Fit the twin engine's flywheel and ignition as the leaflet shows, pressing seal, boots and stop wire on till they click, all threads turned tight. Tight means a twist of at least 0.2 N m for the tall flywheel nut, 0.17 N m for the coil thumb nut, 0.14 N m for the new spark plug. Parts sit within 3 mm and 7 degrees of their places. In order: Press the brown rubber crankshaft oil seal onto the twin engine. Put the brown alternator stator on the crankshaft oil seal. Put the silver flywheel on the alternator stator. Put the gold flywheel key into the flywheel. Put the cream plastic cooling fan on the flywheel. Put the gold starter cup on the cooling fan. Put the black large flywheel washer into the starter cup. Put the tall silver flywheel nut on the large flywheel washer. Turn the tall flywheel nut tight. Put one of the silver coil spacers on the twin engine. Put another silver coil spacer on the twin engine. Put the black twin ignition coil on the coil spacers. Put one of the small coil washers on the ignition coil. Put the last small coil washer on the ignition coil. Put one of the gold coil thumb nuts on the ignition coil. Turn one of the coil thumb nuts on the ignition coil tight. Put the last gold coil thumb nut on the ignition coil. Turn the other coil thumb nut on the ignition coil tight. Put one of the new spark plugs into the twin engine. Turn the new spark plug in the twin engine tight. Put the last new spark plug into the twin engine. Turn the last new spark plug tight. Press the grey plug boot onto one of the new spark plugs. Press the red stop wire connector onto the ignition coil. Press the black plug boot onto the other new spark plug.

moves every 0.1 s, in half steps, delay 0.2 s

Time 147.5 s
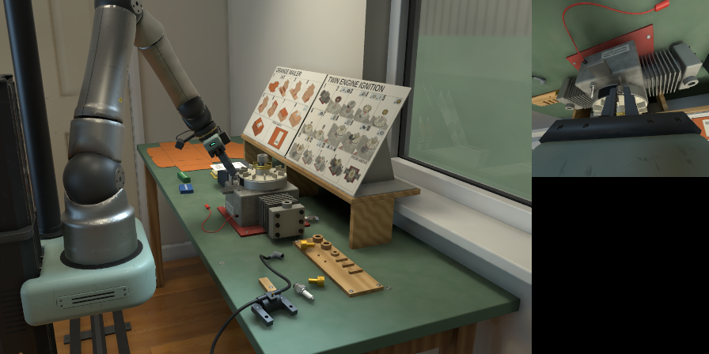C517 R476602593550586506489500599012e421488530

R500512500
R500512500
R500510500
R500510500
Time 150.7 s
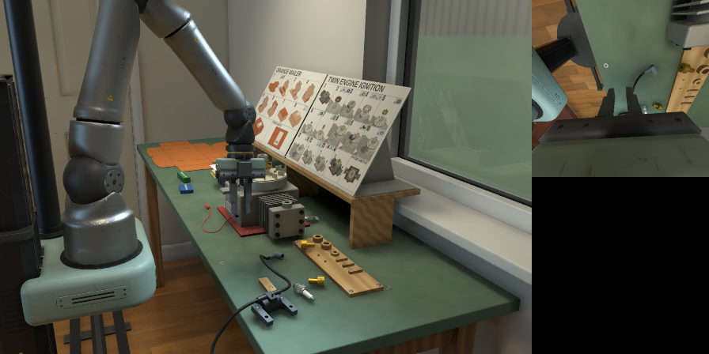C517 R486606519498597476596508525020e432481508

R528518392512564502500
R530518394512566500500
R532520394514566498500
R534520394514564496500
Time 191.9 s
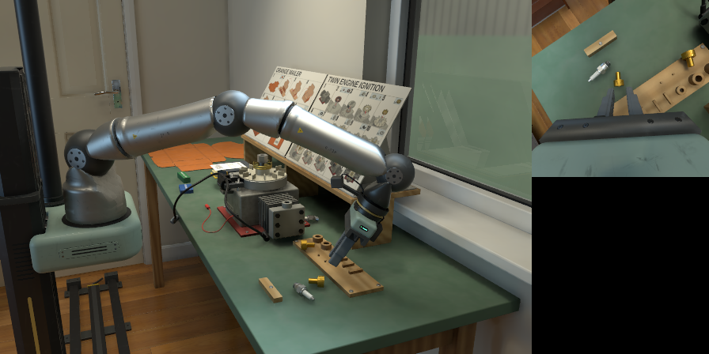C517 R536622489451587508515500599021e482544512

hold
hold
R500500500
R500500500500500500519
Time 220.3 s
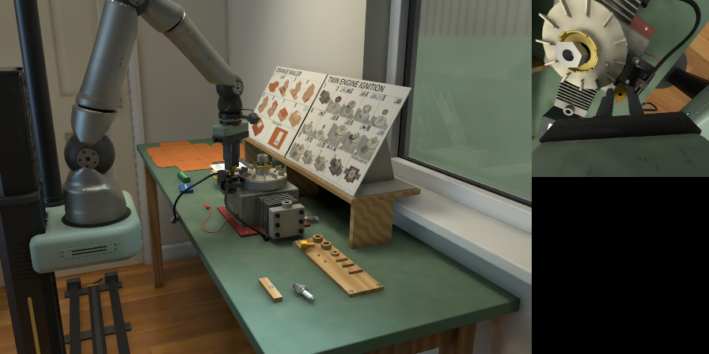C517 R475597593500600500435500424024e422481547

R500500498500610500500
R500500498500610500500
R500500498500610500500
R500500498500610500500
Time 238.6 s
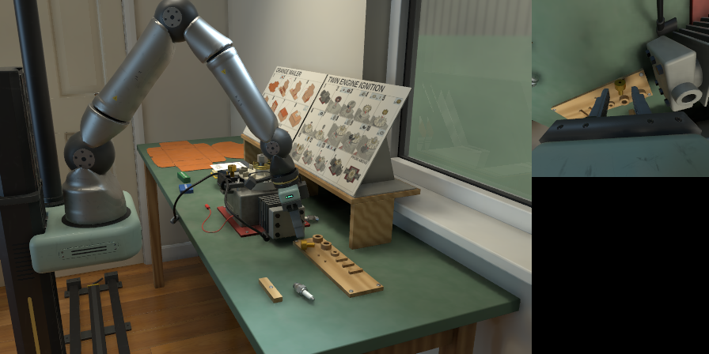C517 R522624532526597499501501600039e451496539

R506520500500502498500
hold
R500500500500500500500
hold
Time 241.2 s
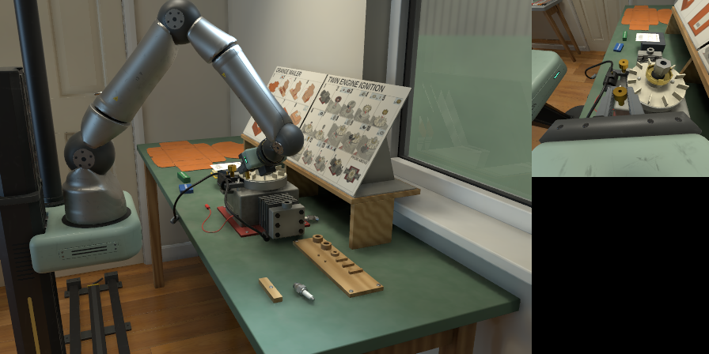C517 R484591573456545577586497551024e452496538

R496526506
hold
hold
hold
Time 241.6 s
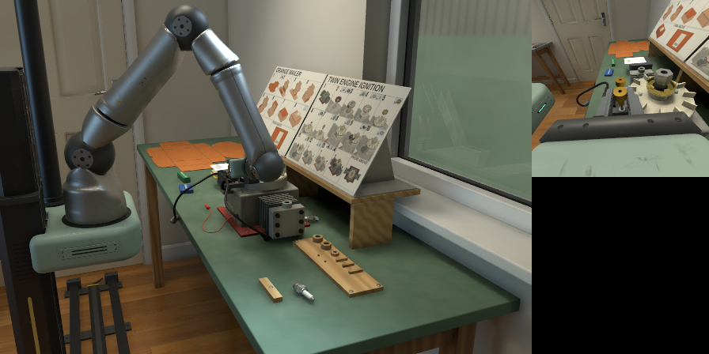C517 R480593580464526590593499537024e457500536

hold
R502502500
R502504500498500502500
R500506500
R500510500
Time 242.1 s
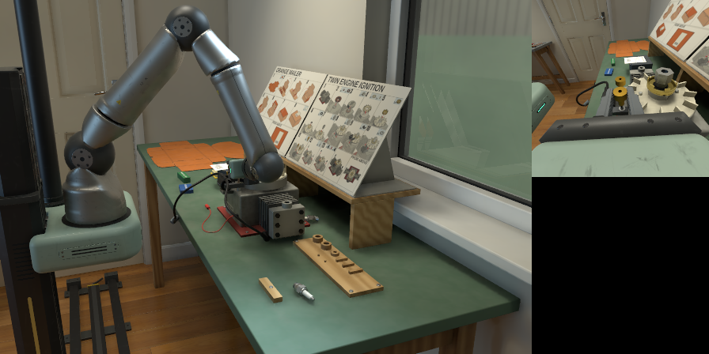C517 R480594580464526590593499537024e457500536

R500512500
R500510500
R500510500
R500510500
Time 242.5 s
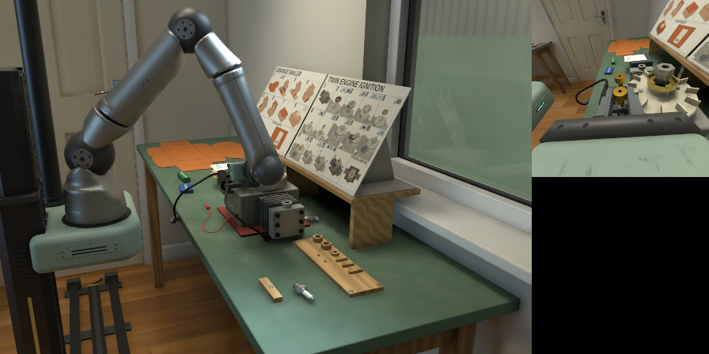C517 R480596580464526589593500537024e458501536

R500508500
R500500500
hold
hold
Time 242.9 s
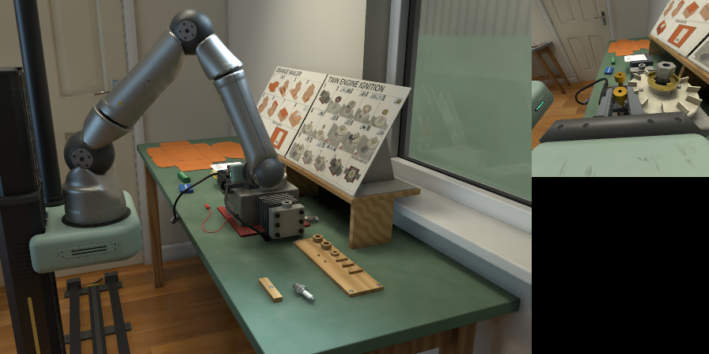C517 R480597580464526590593500537024e459502536

hold
hold
hold
R502500500500500500510
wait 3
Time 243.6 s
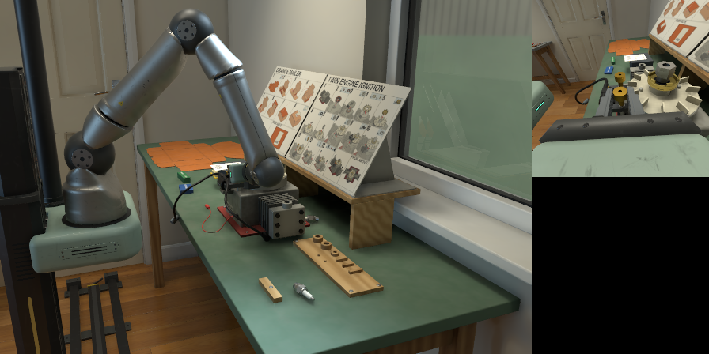C517 R480597580464526590593500537034e459502536

R500500500492502498500
R500502498478502492500
R498502500464500486500
R500502500452498480500
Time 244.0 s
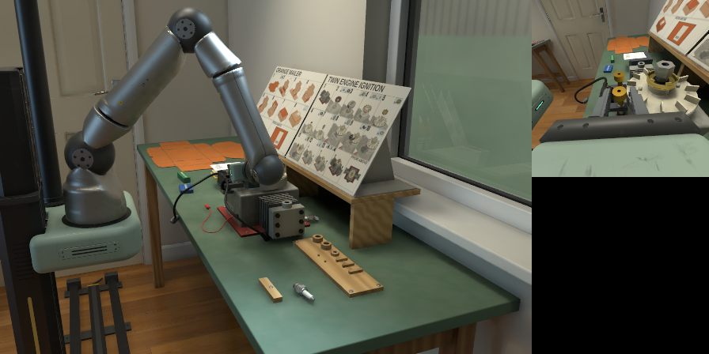C517 R480597580465531589593501537034e458501536

R500502498442498478500
R498502498436500476500
R500502498434500474500
R500502496434500474500
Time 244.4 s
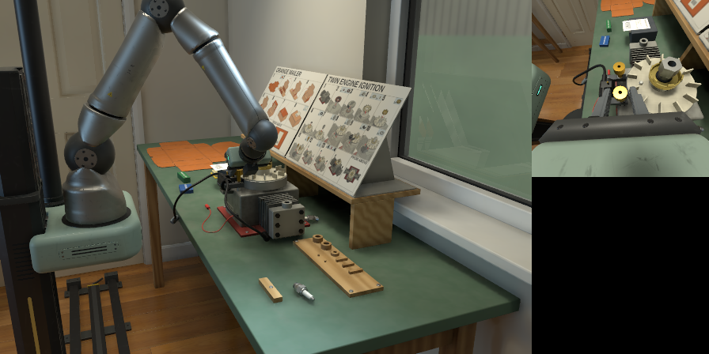C517 R480597580472566569593501537034e442490542

R502502496436500476500
R502500496440500476500
R502500498446500478500
R502500498454500482500
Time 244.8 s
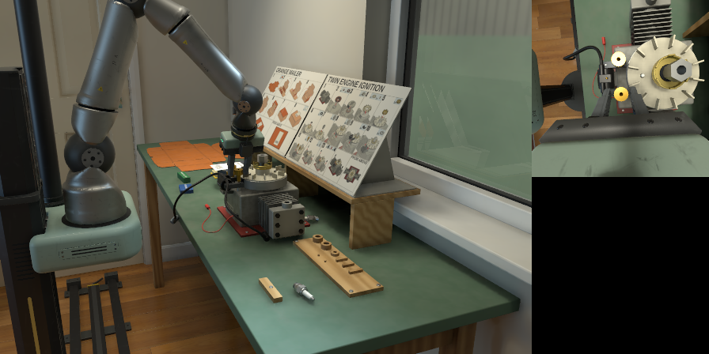C517 R480598579488595529593501537034e423482548

R502500500466500488500
R500500500484500494500
hold
hold
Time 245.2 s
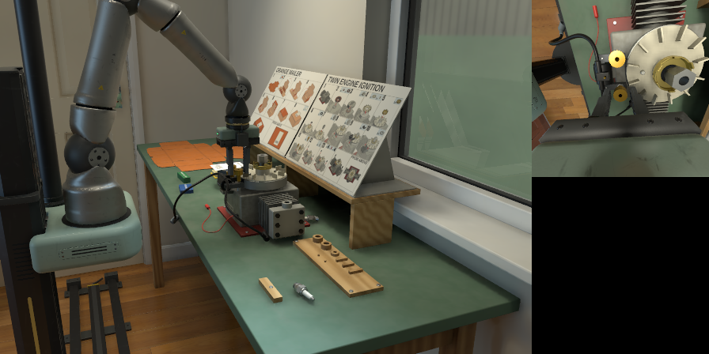C517 R481597579500600501593500537034e417481552

hold
R500500500500542500466
R500500500500584500500
R500502500500598500500
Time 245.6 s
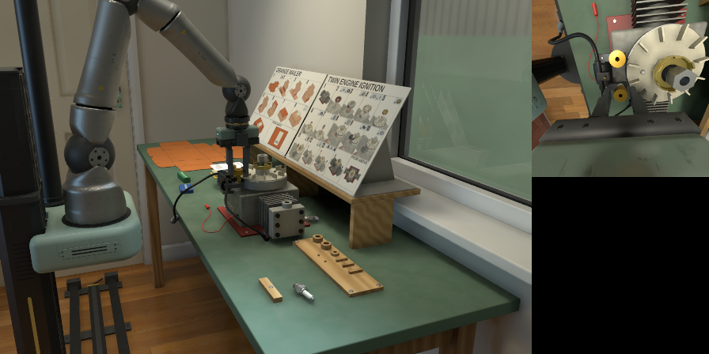C517 R481598579500600500594500533034e417481552

R498502500500602500500
R500502500500602500500
R500502500500594500500
R500500500500558500500
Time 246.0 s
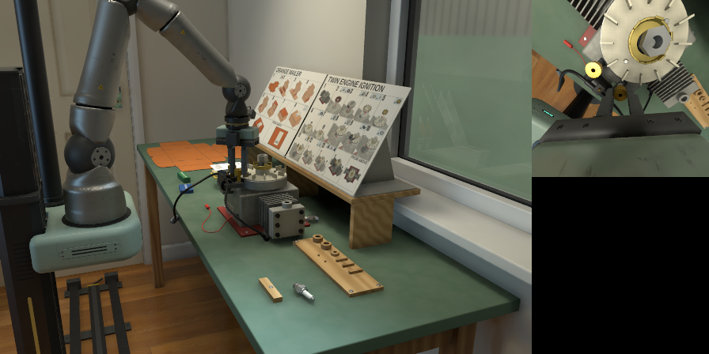C517 R481598579500600500591500460023e416481554

R500500500500520500500
hold
hold
R500500500500450500510
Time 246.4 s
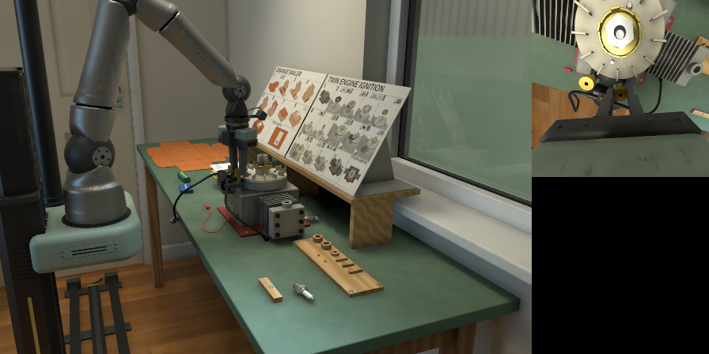C517 R481598579500600500572500430023e415481555

R500500500500402500500
R500500500500386500500
R500500500500384500500
R500500500500384500500
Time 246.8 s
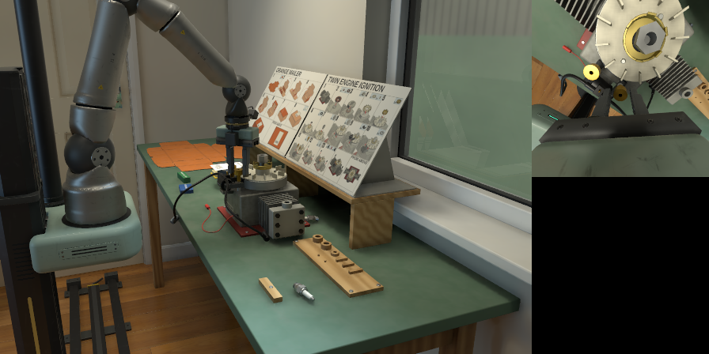C517 R481598579500600500596500471033e416481554

R500500500500384500500
R500500500500384500500
R500500500500384500500
R500500500500384500500
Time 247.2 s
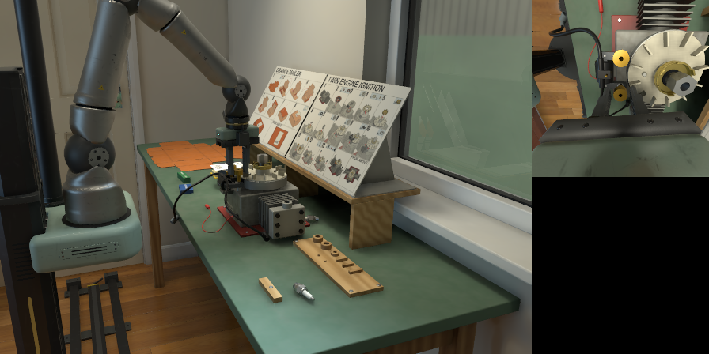C517 R481598579500600500583500556033e417481552

R500500500500384500500
R500500500500384500500
R500500500500384500500
R500500500500384500500
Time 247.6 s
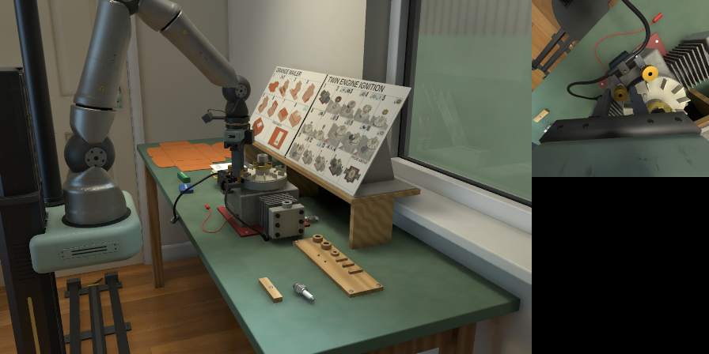C517 R481598579500600500509500600033e418480550

R500500500500384500500
R500500500500384500500
R500500500500384500500
R500500500500384500500
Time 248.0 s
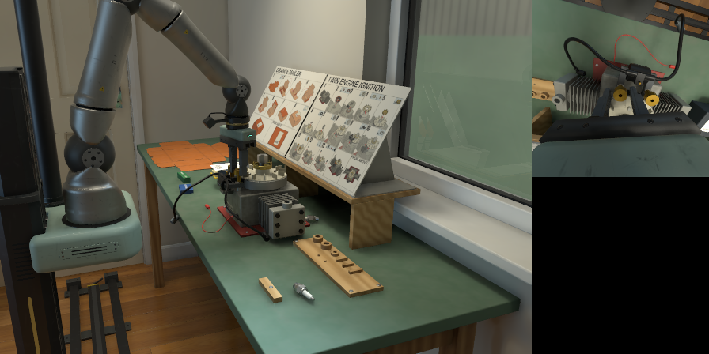C517 R481598579500600500429500570033e418480548

R500500500500384500500
R500500500500384500500
R500500500500384498500
R500500500500384498500
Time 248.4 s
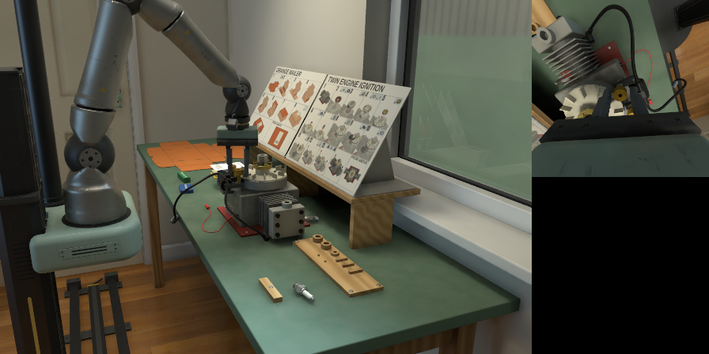C517 R481598579500600500401500489033e419481546

R500500500500384500500
R500500500500384500500
R500500500500384500500
R500500500500384500500
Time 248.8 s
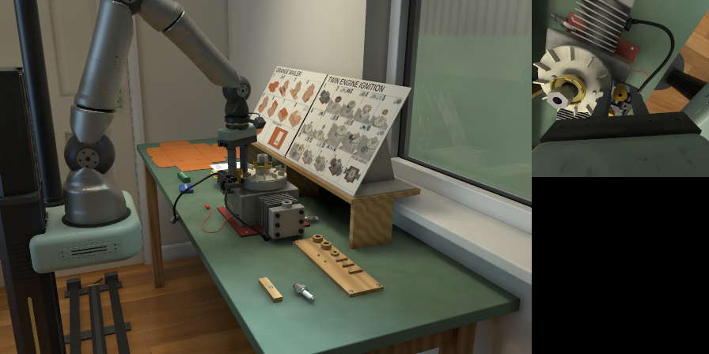C517 R481598579500600500445500416033e420481545

R500502500500392500500
R500500500500434500500
R500500500500478500500
R500500500500496500500
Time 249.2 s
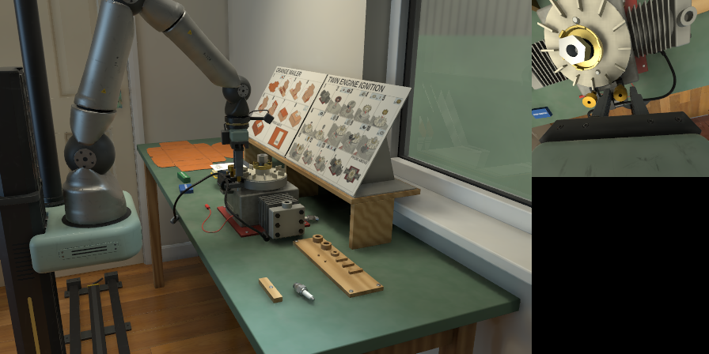C517 R481598579500600500523500403033e421481543

hold
hold
R500500500500546500466
R500500500500592500500
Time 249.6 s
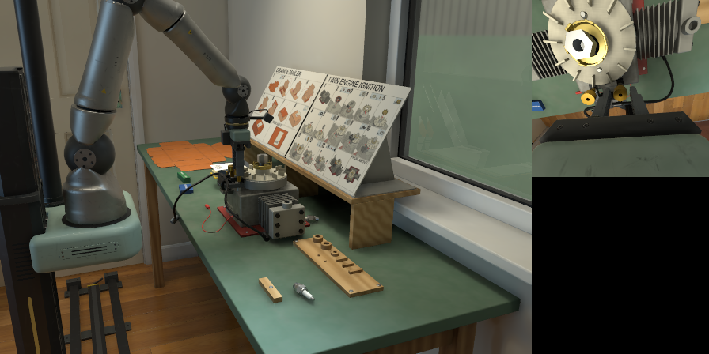C517 R481598579500600500528500404033e421481543

R500500502500608500500
R500500500500608500500
R500500500500608500500
R500500500500608500500
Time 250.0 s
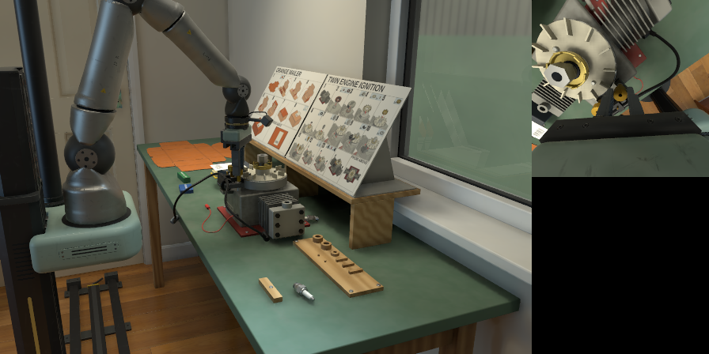C517 R481598579500600500463500407023e421481544

R500500500500608500500
R500500500500608500500
R500500500500608500500
R500500500500608500500
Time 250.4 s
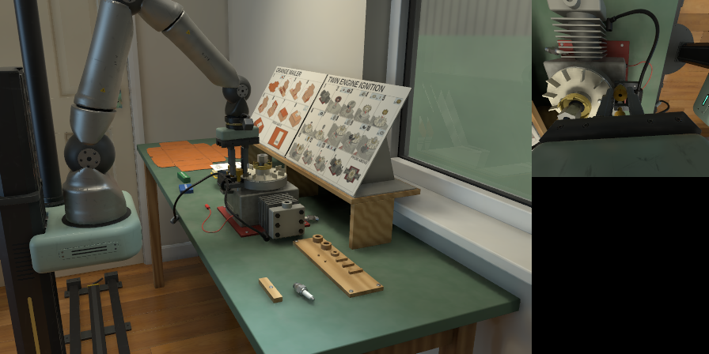C517 R481598579500600500407500463023e420481545

R500500500500606500500
R498500500500608500500
R498500500500608500500
R498500500500608500500
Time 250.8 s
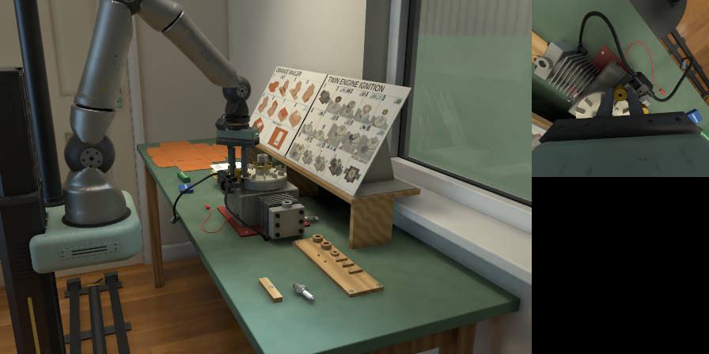C517 R481598579500600500410500543023e419481547

R498500500500608500500
R498500500500608500500
R498500500500608500500
R498500500500608500500
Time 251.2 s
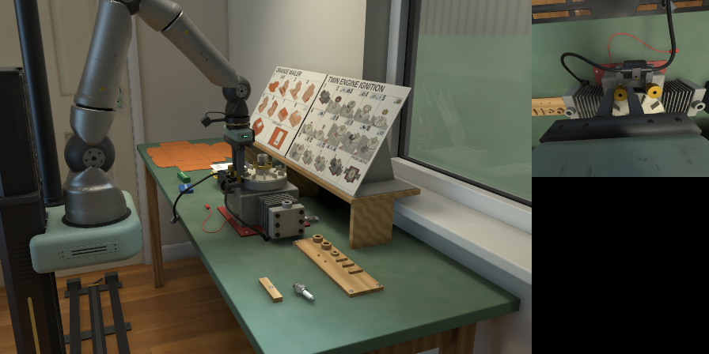C517 R481598579500600500470500596023e418480549

R498500500500606500500
R498500500500606500500
R498500500500608500500
R498498500500608500500
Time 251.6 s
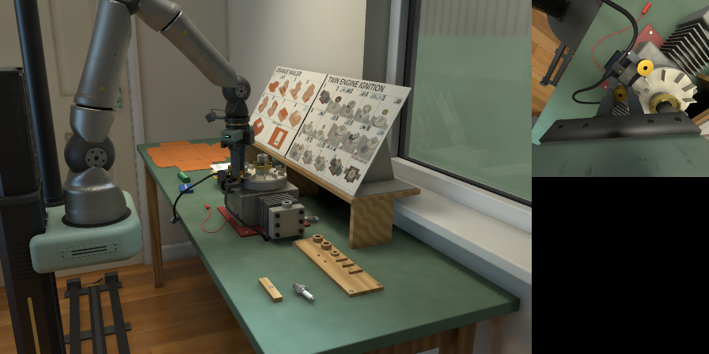C517 R481598579500600500549500587023e418481550

R498498500500608500500
R498498500500608500500
R498498500500608500500
R498498500500608500500e492500514
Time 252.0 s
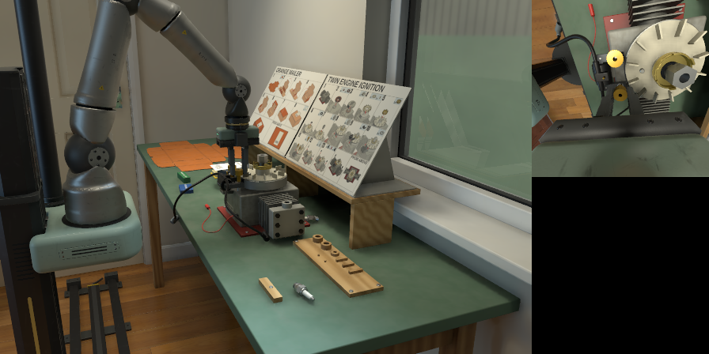C517 R481598579500600500597500522023e417481552

R500498500500608500500
R500498500500600500500
R500498500500562500500
R500498500500522500500
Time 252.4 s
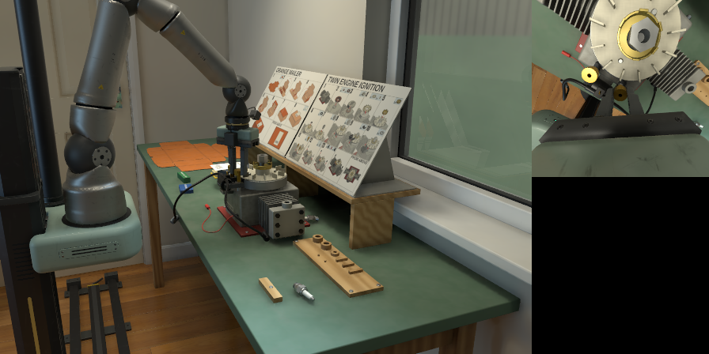C517 R481598579500600500583500444023e416481555

hold
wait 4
R500496500
hold
hold
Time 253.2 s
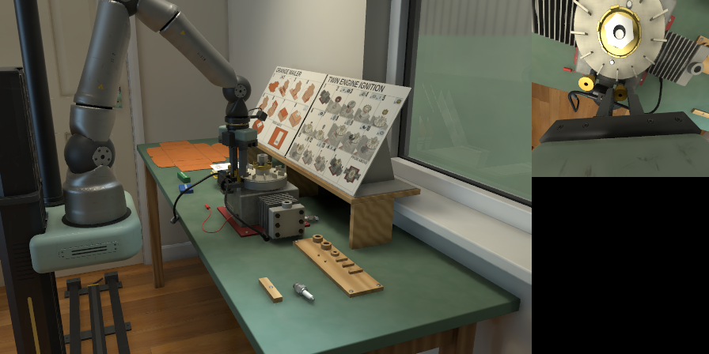C517 R481598579500600500572500430023e416481555

R500496500500450500510
R500496500500402500500
R500496500502386500500
R498500500500384500500
R498502500500384500500
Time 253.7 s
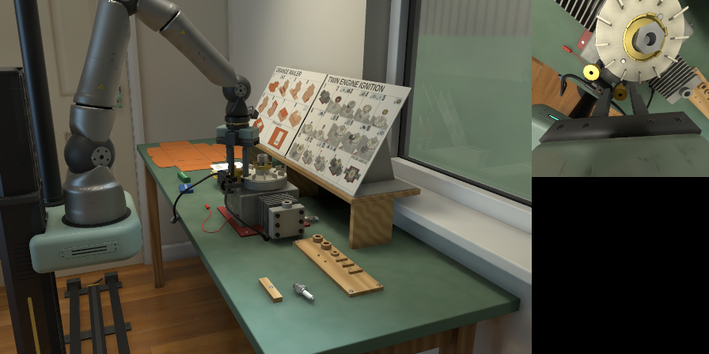C517 R481597579500600500596500471033e416481554

R500502500500384500500
R502500500500384500500
R500500500500384500500
R500500500500384500500
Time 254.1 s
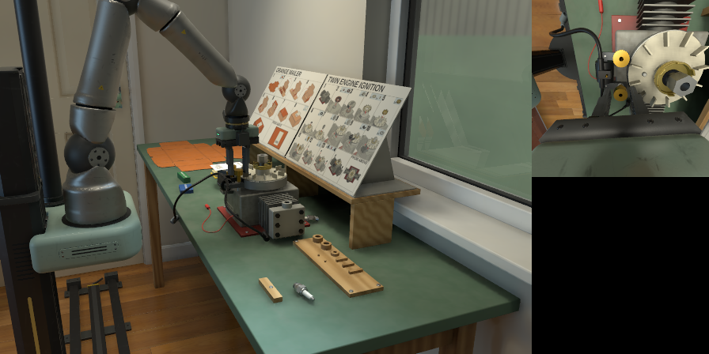C517 R481598579500600500583500556033e417480552

R500500500500384500500
R500500500500384500500
R500500500500384500500
R500500500500384500500
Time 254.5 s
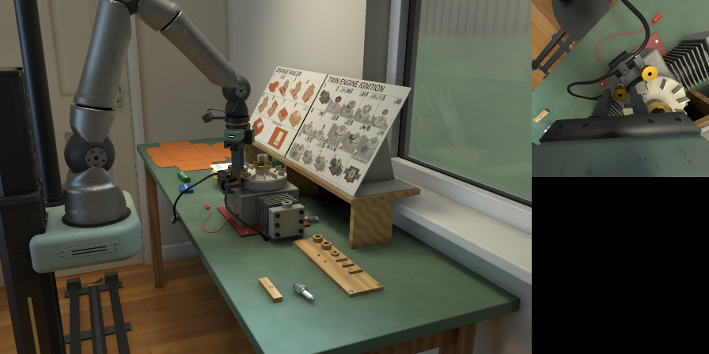C517 R481597579500600500510500600033e417480550

R500500500500384500500
R500500500500384500500
R500500500500384500500
R500500500500384500500
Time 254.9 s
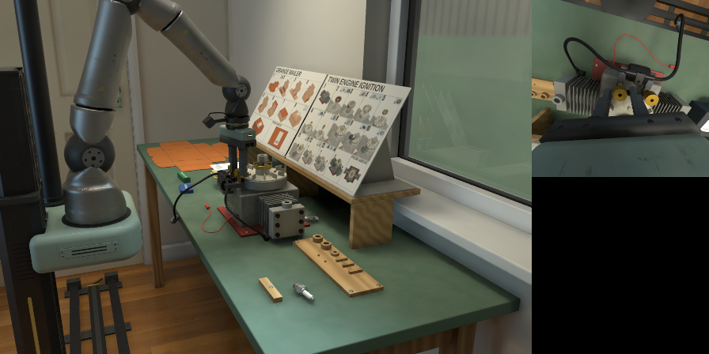C517 R481598579500600500429500570033e418480548

R500500498500384500500
R500500498500384500500
R500500500500384500500
R500500500500384498500
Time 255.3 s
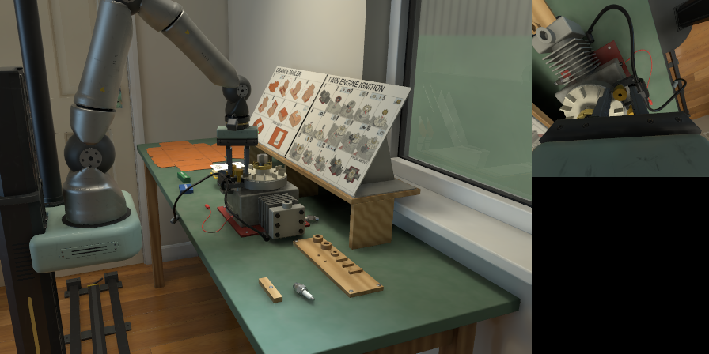C517 R481598579500600500401500489033e419480547

R500500500500384498500
R500500500500384500500
R500500500500384500500
R500500500500384500500
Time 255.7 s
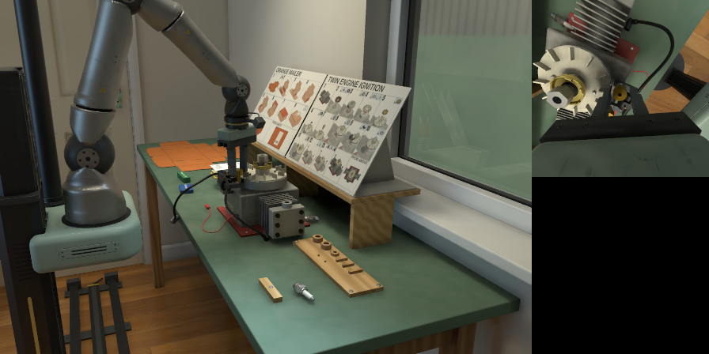C517 R481597579500600500446500416033e420480545

R500500500500392500500
R502500500500434500500
R500500500500478500500
hold
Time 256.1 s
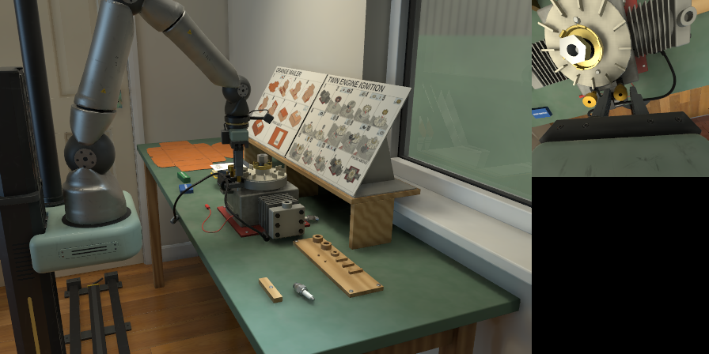C517 R481598579500600500523500403033e421481543

hold
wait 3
R500502500
hold
hold
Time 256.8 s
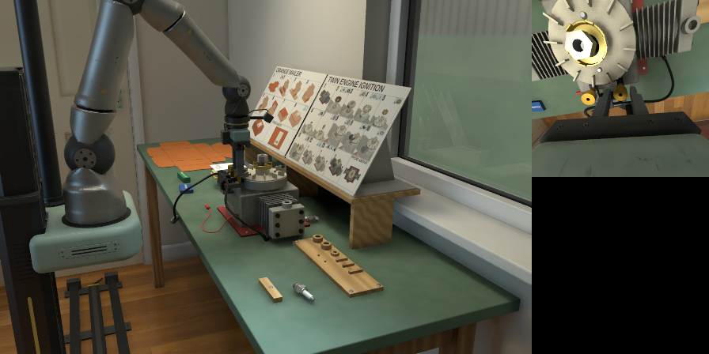C517 R481598579500600500527500404033e421481543

hold
R500500500500546500466
R500500500500590500500
R500500500500606500500
